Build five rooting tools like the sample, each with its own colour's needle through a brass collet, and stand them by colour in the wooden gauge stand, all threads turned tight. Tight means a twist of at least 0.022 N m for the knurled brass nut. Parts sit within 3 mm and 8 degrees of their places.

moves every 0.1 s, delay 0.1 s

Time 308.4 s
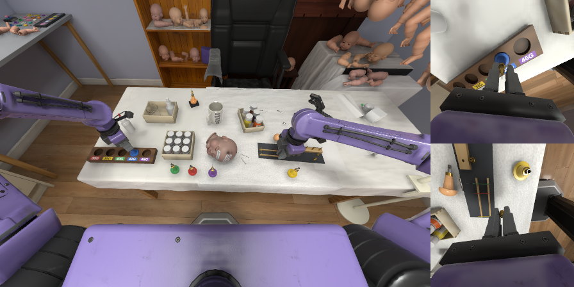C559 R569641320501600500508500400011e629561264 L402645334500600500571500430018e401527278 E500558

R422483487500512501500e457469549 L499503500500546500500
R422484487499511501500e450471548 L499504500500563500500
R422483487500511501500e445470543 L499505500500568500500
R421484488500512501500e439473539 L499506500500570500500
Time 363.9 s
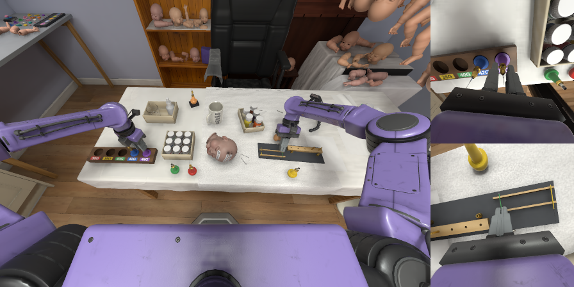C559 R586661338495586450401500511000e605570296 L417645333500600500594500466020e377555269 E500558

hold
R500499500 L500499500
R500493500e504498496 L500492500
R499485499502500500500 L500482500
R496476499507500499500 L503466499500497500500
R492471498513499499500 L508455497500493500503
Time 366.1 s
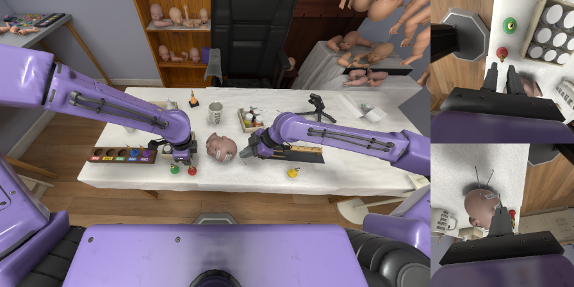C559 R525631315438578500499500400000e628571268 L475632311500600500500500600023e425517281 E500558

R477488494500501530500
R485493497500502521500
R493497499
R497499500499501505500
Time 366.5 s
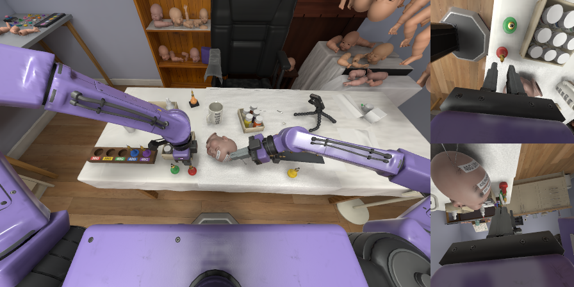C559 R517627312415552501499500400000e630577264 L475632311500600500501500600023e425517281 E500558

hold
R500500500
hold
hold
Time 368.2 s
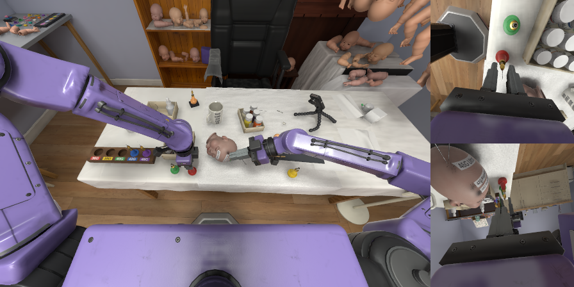C559 R517627312414550501498499400000e630577264 L475645310500600500501500600023e431522288 E500558

Le503502502
hold
L500500500500500500477
hold
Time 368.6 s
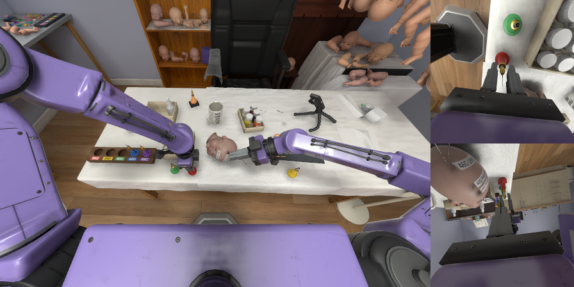C559 R517627312414550501498499400000e630577264 L475647311500600500501500600022e432523289 E500558

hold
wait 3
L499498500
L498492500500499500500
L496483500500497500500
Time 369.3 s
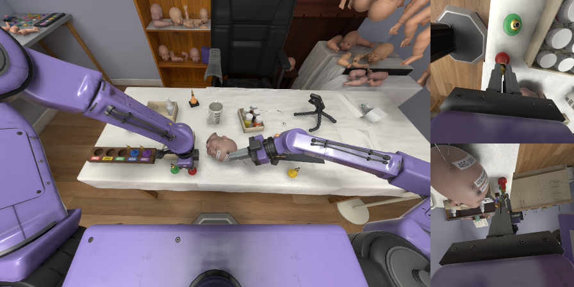C559 R517627312414550501498499400000e630577264 L475646311500600500501500600010e431522289 E500558

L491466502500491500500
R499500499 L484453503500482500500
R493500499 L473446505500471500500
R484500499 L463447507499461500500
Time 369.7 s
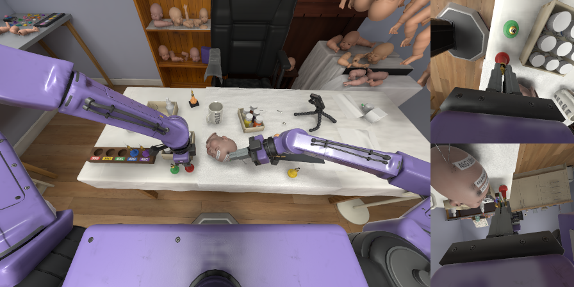C559 R516627312414550501499499400000e630577264 L471634311500600501486499599011e423515278 E500558

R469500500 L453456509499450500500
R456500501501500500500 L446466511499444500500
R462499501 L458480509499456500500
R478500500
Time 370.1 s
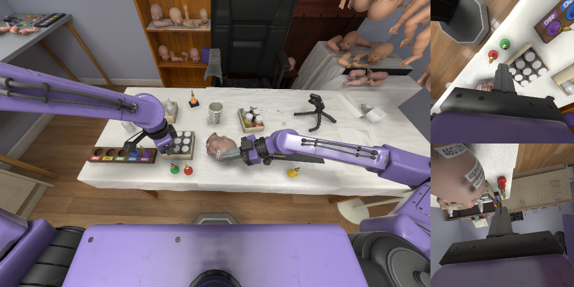C559 R505627312414550501499500400000e624576276 L455619315501600500433500574000e416509262 E500558

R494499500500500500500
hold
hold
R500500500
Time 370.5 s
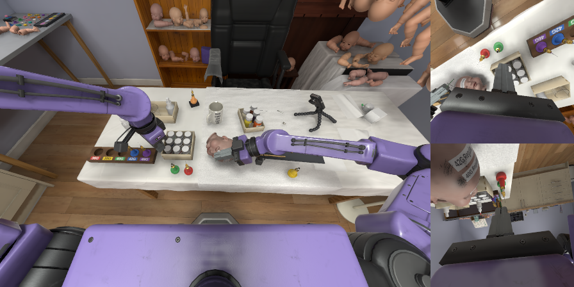C559 R502627312414550501499500400000e622575278 L451618316501600500424501565000e416509262 E500558

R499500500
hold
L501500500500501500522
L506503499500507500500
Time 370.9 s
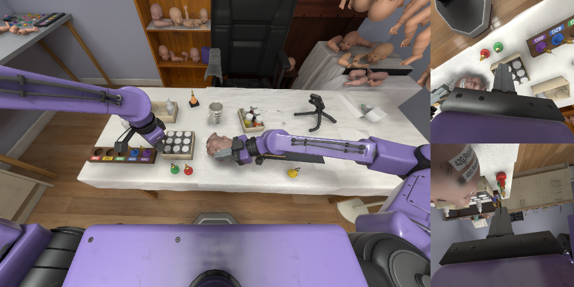C559 R502627312414550501499500400000e623575278 L451618316501600500424501566000e417509262 E500558

L512507497500515500500
L523515495500530500500
L533522493500543500500
L538527492501550500500
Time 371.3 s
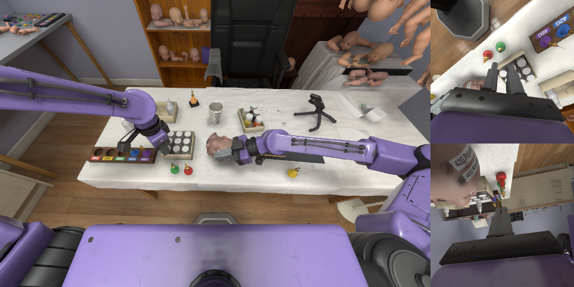C559 R502627312414550501499500400000e623575278 L457621315500600500442500582022e417511268 E500558

L537528492501549500500
L529524494500538499500
L519518496500525499500e505513522
L509510498500512499500e501508512
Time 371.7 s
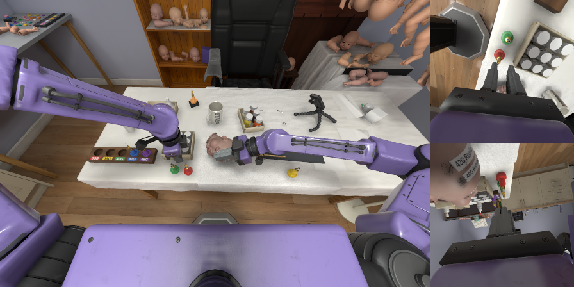C559 R502627312414550501499500400000e622575278 L469630312500600500494500600022e421516278 E500558

Le500504505
hold
L500500500500500500500
hold
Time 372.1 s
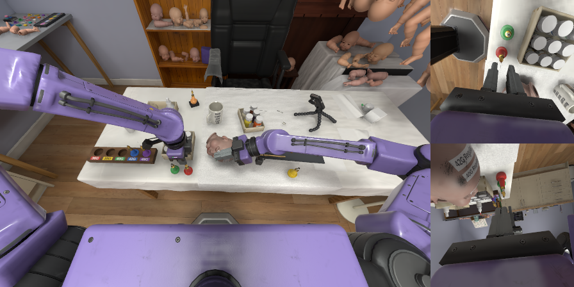C559 R502627312414550501499500400000e623575278 L470632312500600500501500600022e421517280 E500558

L500500500
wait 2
L500508498
L500518497
L500529497
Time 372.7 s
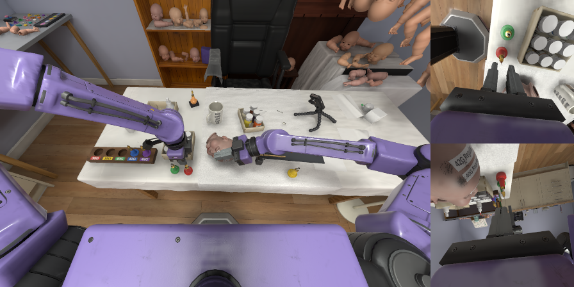C559 R502627312414550501499500400000e623575278 L470635311500600500501500600022e422518281 E500558

L500533499
L500530500
L500522500
L499512500
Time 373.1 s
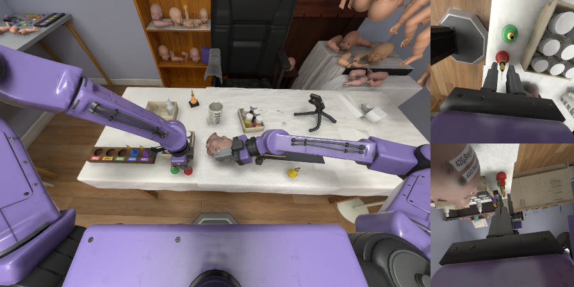C559 R502627312414550501499500400000e623575278 L470645311500600499500501600022e429521287 E500558

hold
hold
L500500500500501500478
hold
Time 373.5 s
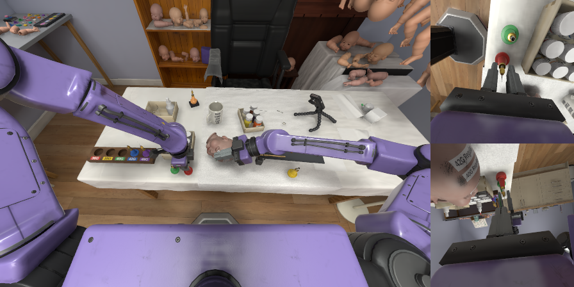C559 R502627312414550501499500400000e623575278 L470647311500600500501500600022e429522288 E500558

hold
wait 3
L500498500
L500490500501499500500
L499478500501498500500
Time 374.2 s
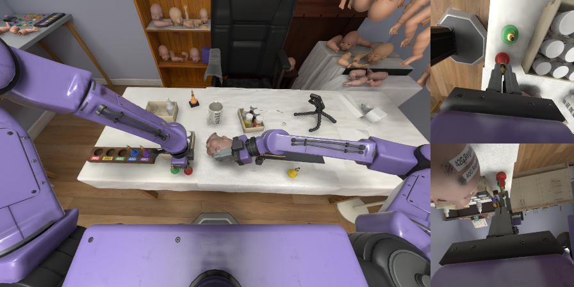C559 R502627312414550501499500400000e623575278 L470646311500600500501500600010e429521287 E500558

L495458501500495500500e474484474
R499500499 L490443502500490500500e465481463
R493500500 L480441503499478500500e465480456
R484500500 L469449505499466500500e474482454
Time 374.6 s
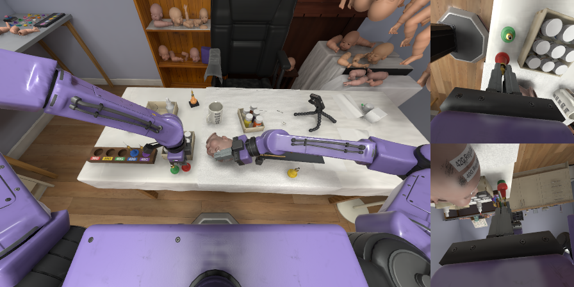C559 R502627312414550501499500400000e622575278 L468631312500600501493499600010e418515275 E500558

R470500500 L457462508499453500500e483484456
R456500501 L448473511500444500500e492486460
R443500501 L444481512500439501500e499487466
R435499500 L444483512500438501500e491494474
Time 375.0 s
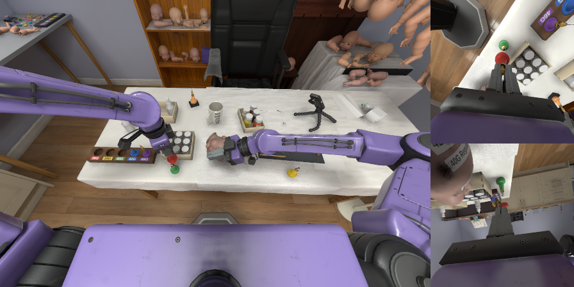C559 R493627312414550501499500400000e616573286 L455619314501600500447500585010e414510264 E500558

R433501500 L446483511499440500500e453517481
R435503500 L447484511499441500500e418547485
R441507500 L444487512500441500500e404572485
R449511500 L441489513500438501500e416584485
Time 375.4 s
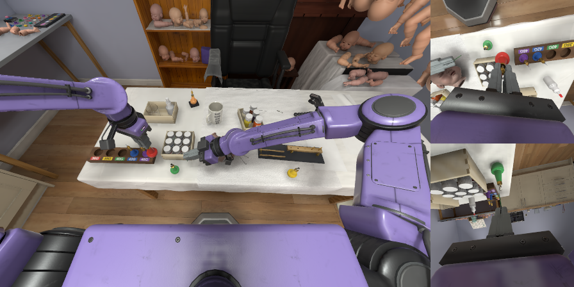C559 R467628312414550500499500400000e584558304 L434612318501600500402501519010e391522254 E500558

R464513500 L439491513500435501500e436584485
R479513500 L440494513499434502500e455576487
R491510501 L441498512499433502500e470564489
L440500512499433501500e481551491
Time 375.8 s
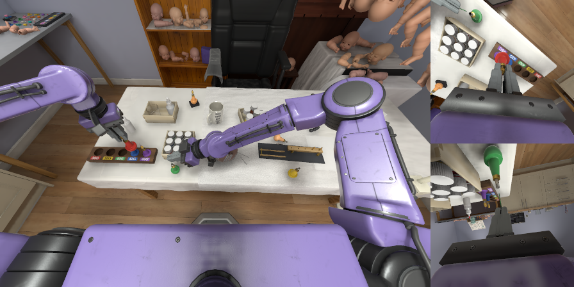C559 R455632312414551501499500400000e571557307 L414608323501600500417501444010e372549249 E500558

L440504512500434501500e487545493
L439510512500434501500e491542496
L439519512499434501500e494534497
L439528512499433501500
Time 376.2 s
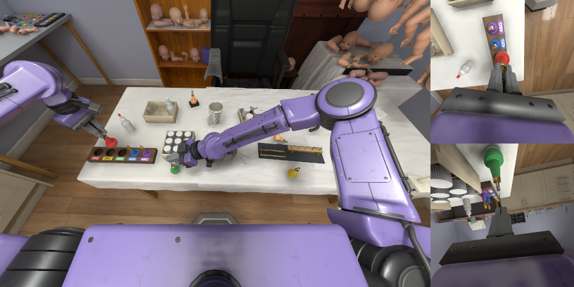C559 R454633312414550501499500400000e570557307 L395609327501600501474501404010e369561248 E500558

L443533511499437501500
L449533510500444501500
L455531509500450501500
L458533508500453501500e506473513
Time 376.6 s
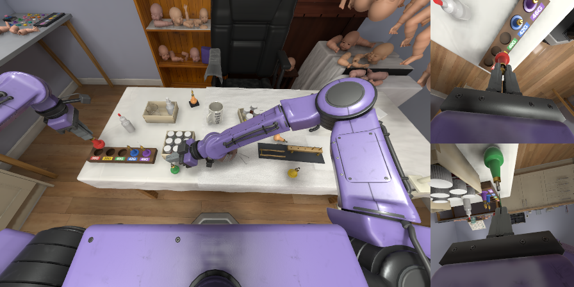C559 R454633312414550501499500400000e570557307 L373621332501600500555499416010e368565248 E500558

L458538508499453501500e514454525
L461537507500460502500e518453530
L472531505501473502500e516470527
L485521503501486502500e510486517
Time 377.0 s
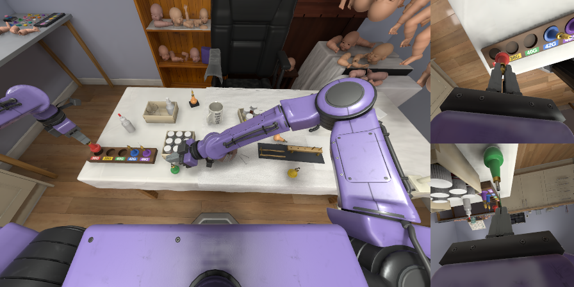C559 R454633312414550501499500400000e570557307 L360634335501600499589498455010e373552258 E500558

Le504496508
hold
L499500499
hold
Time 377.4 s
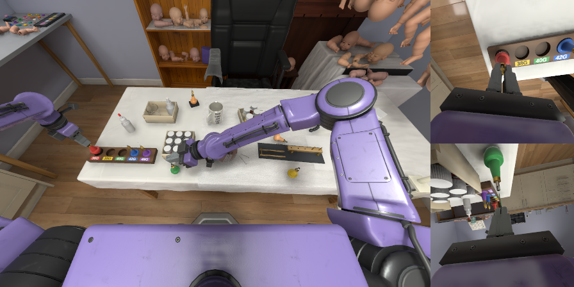C559 R454633312414550501499500400000e570557307 L357638335500600500593500462010e374550260 E500558

hold
L500500500
R501502500 Le502497502
R502504500
R502506500
R501508500 L501500501501501500500e502496502
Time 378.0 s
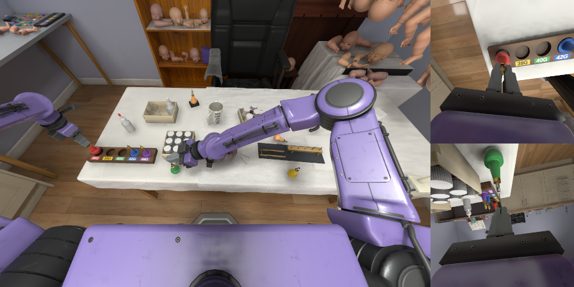C559 R455634312414550501499500400000e571558307 L357638335500600500593500462010e375550260 E500558

R500513500 L500503501501504500500e503496504
R500517500 L500506500500508500500e504495506
R500518500 L500510499500507500500e503498507
R500514500 L500513500e503499508
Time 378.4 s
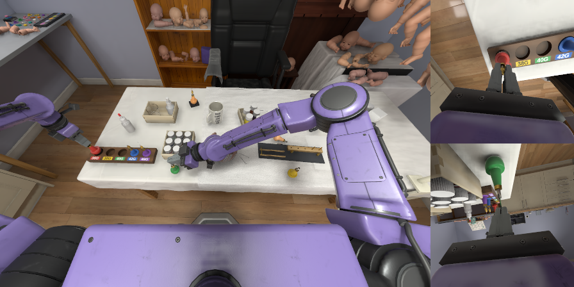C559 R455639313414550501499500400000e570562308 L357640335500600500590500457010e376548262 E500558

R500509499 L500514500e503500508
R500504500500500500514 L500511500500504500500e503500507
R501501500 L500508499500523500500e498506500
R502500500 L500505499500546500500e493513493
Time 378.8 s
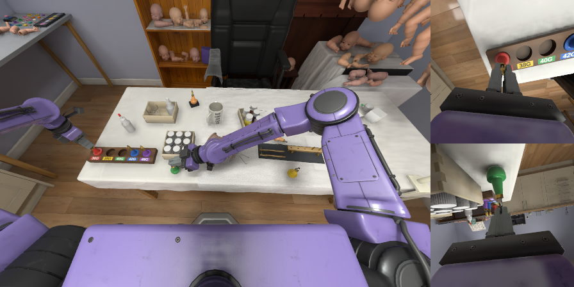C559 R455642312414550501499500400015e569564308 L357644335500600500588500452010e377549264 E500558

R508498500 L501503500500562500500e489519489
R517496501 L500504500500567500500
R533492503500500498500 L500505500500568500500
R549488504500500495500 L500505499500569500500e492518490
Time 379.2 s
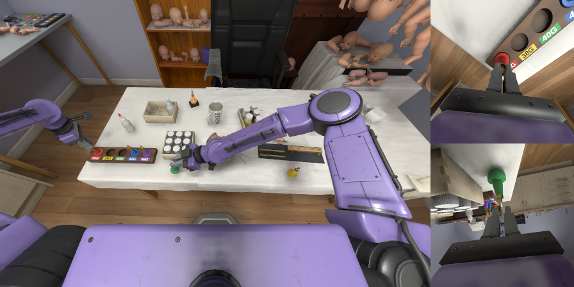C559 R458641313414551501499500400015e576564308 L357645336500600500534500406010e373555261 E500558

R562483508500500492500 L500505499500569500500e493518491
R570480510500500489500 L500506499500569500500e493519492
R574479512500499487500 L500505499500569499500e495515494
R576479513500499485500 L500505499500569500500e496512495
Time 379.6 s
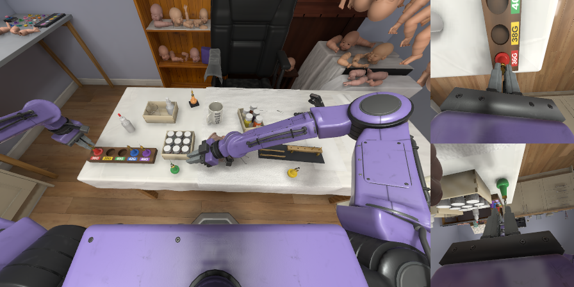C559 R480635315419559502498500400015e600562298 L357645336500600501451500413010e371560258 E500558

R577483514499499485500 L499505500500568500500e497511496
R578486514499500484500 L499505500499568500500e498510497
R579493514499500484500 L499505500499569500500
R580499514499499484500 L499505500500569500500
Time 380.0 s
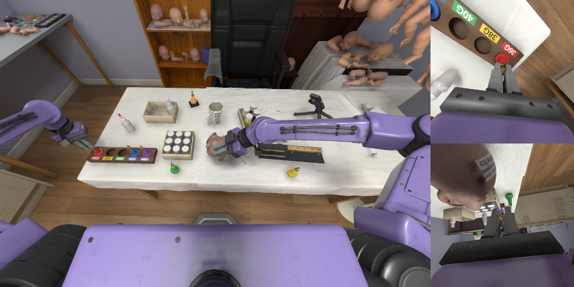C559 R508629320431573501498500400015e618560282 L357645335500600500402500478010e370563257 E500558

R580505515499499484500 L500505500500569500500
R581509515499500483500 L500505499500569500500
R581512515500500483500 L499505500500569500500
R581513515500500483500 L499505500500569499500
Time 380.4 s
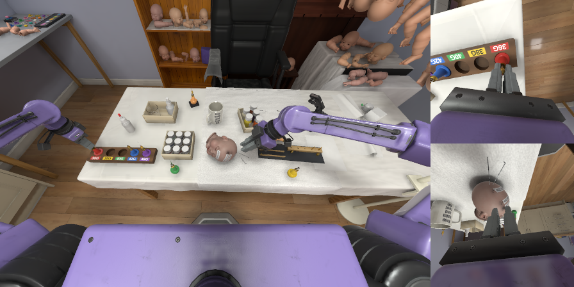C559 R537631325446584501499500400015e627561269 L357645335499600501419499559010e369565256 E500558

R581514515499500483500e513510475 L499505500499568500500
R582514515499500483500 L500505500500568500500
R582514515499500483500 L500505500500569500500
R582513515500500483500 L500505500500569500500
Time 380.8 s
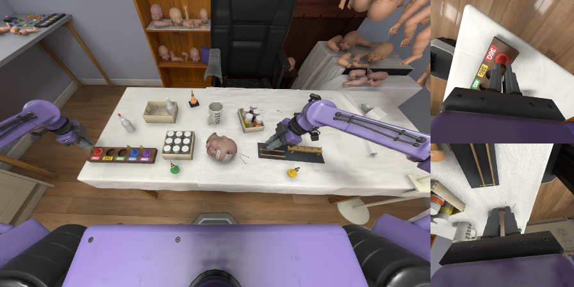C559 R562635329461592501499500400015e630564262 L357645336500600500480500598010e369566256 E500558

R582513515500500483500 L499505500500569500500
R582513514499500483500 L499505500500569500500
R582513514499500484500 L499505500500569500500e499505499
R579514514499500484500 L500505500499569500500e499506499
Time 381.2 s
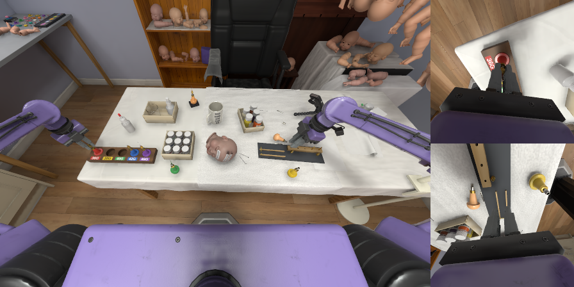C559 R591639334479598500499500400015e632566257 L357645336500600501560500580010e369567256 E500558

R569517513500500486500 L500505500499569500500
R556520511500500488500 L499505499500565500500
R537521507500500491500e498504507 L499505499500545499500
R521518504
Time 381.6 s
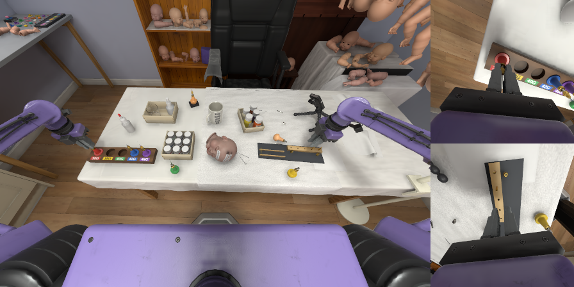C559 R617646338495600500499500400015e631566259 L357645336500600500600500508010e369569255 E500558

R508511502
L499505500500497500510
L500503499500476500508
R500500501 L500500499500457500500
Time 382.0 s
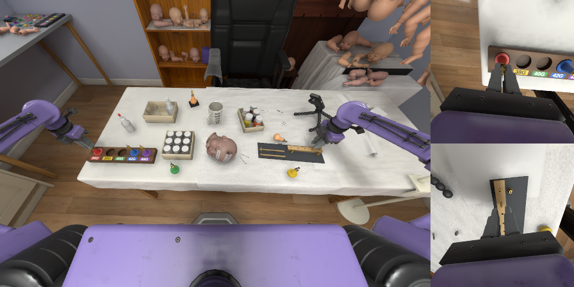C559 R622650338500600500499500400015e631567260 L357645336500600501599500490015e369569255 E500558

L500496500500461500500
R501500500 L500496500500478500500
hold
L500500500
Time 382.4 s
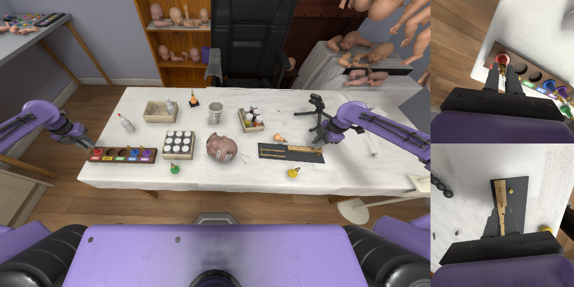C559 R622650338500600500499500400015e631567260 L357644335500600500595500531018e369568255 E500558

hold
hold
hold
R500505500 L500500500500477500500
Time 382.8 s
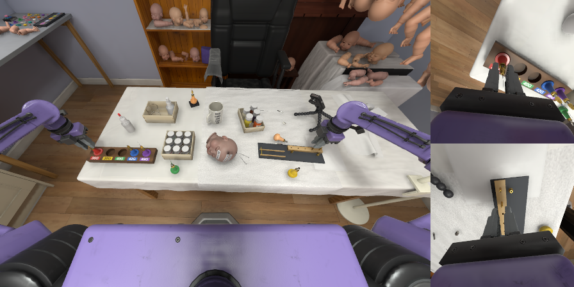C559 R622650338500600500499500400015e631567260 L357645335500600500595500532018e369568254 E500558

R499510499 L500500500500453500500
R499514499 L500500500500436500500
R499515499 L500500500500433500500
R500511500 L500500500500432500500
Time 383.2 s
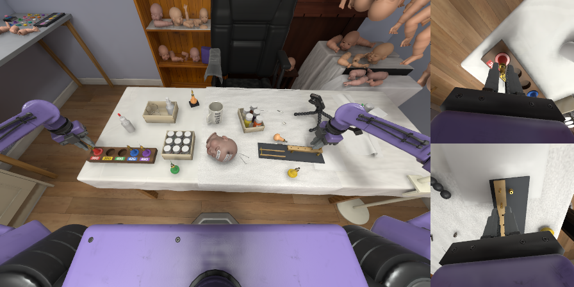C559 R622653338500600500499500400015e631567261 L357645335500600500572500570018e369568255 E500558

L500500500500432500500
L500500500500432500500
R500500500500500500486 L500500500500432500500
L500500500500432500500e500499501
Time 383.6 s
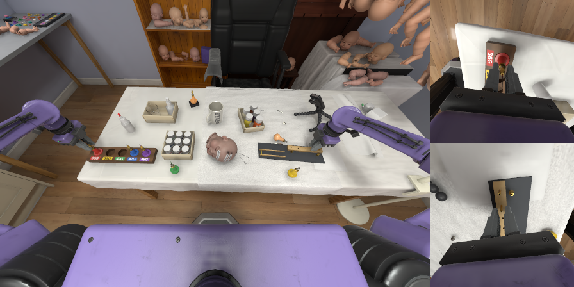C559 R622655338500600500499500400015e631567262 L357645335500600500485500599018e369566255 E500558

L500500500500431500500
L500500499500431499500
R500498500 L500500500500432499500
R500490500 L500499500500432500500
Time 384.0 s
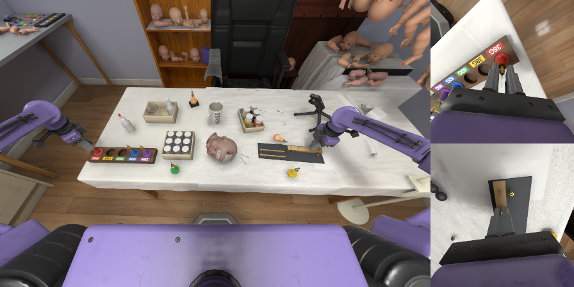C559 R622656338500600499499499400004e631567262 L357645335500600500416500554018e370566255 E500558

R499479500 L500500500499432500500
R491466498 L500500500500432500500
R479458497 L500500499500432500500e501496501
R460462494 L500500499500432500500
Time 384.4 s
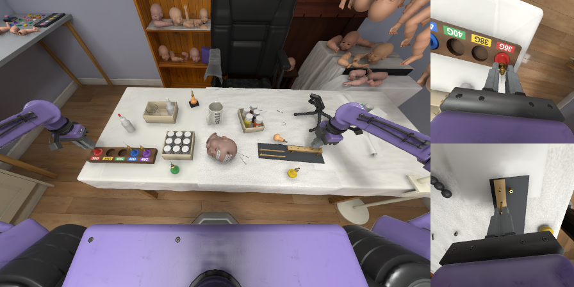C559 R620648338500600500499500400004e632566258 L357645335500600500404500474018e370563256 E500558

R443471491 L500500500500431500500
R430481489e496490508 L500500501500431500500
R424485488500500500500e493488515 L500500500500432500500
R422487488e489484522 L500500500500432500500
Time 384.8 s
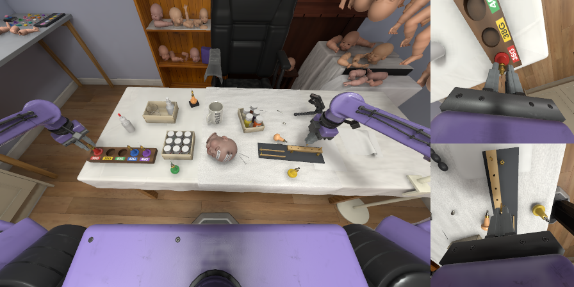C559 R600637335501600500499500400004e631562260 L357645335500600500456500410018e371559258 E500558

R422487487e484479528 L500499500500432500500e505487506
R421488487e479477533 L500500500500432500500
R421488488 L500500500500432500500
R421488487 L500500500500432500500e508484509
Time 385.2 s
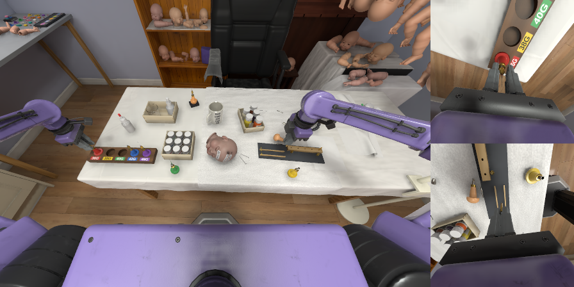C559 R576633332501600500499500400004e626557268 L357645335500600500528500404018e373556260 E500558

R421487487 L500500500500435500500
R421487487 L500499500500455500500
R421487487e450476537 L500499500500481500482
R421487488e447480534 L500500500500517500500
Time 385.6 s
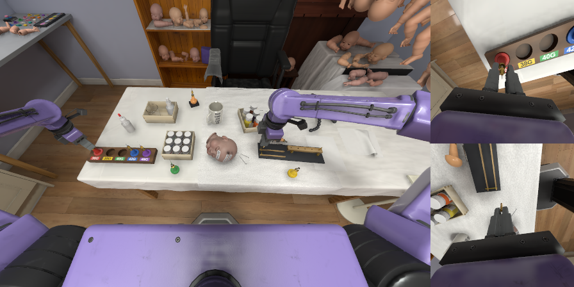C559 R548628327501600500499500400004e613546282 L357645335500600500587500451018e376550264 E500558

R420488487e443483531 L500502499500545500500
R420489487e438485528 L500503499500563500500
R419490487e435488524 L500504499500568500500
R419492487e433492520 L500505500500569499500
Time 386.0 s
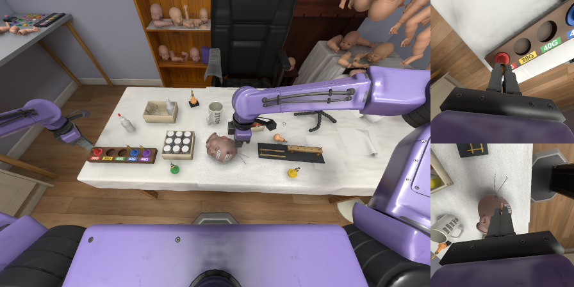C559 R517623323501600500499500400004e587538296 L357645335500600500553500415010e373555261 E500558

R419494488e431496515 L500505500500569499500
R419495488e430500510 L499505499500569499500
R419495488e430504505 L499505499500569500500
R418495487e430508500 L499505499500569500500
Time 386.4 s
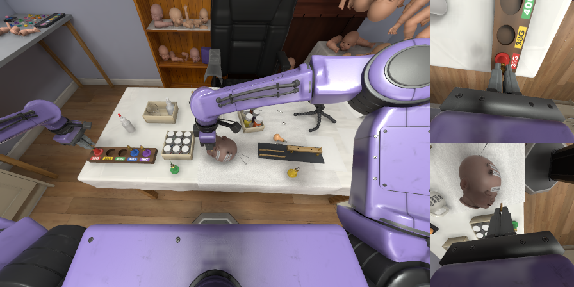C559 R493621319501600500499500400004e568537300 L357645336500600501482501402010e371559259 E500558

R420496488e430512495 L500505499500569500500
R426501489e435516492 L499505499499570500500
R436507490e444520491 L499505500500569500500
R455513493e461518493 L499505500500569500500
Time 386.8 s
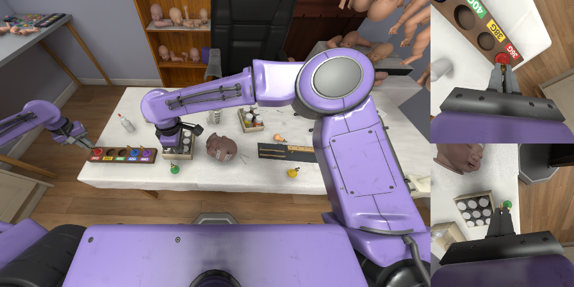C559 R465620315502600500499500400004e543540299 L357645336500600501414501449010e370563257 E500558

R474516496 L500505499500569500500
R489512500 L500505499500569501500
L500505499500566501500
R498502501 L500505499499546500500
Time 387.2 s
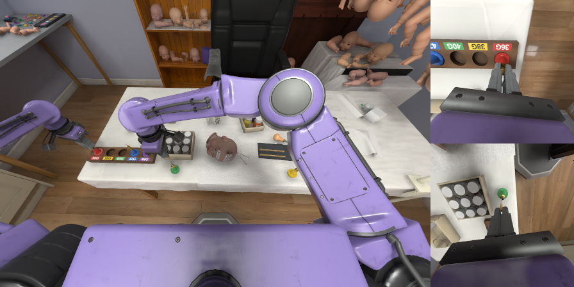C559 R454625313501600500499500400004e532546297 L357645336500600501408500540010e369565256 E500558

L500505499499523500500
hold
hold
hold
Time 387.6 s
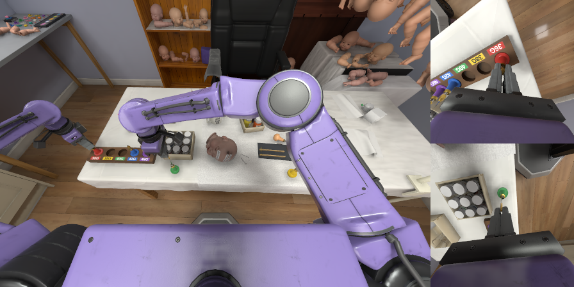C559 R453625313500600500499500400004e532546297 L357645336500600501424499565010e369566256 E500558

hold
hold
R499500501
R499500502
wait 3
R497501502
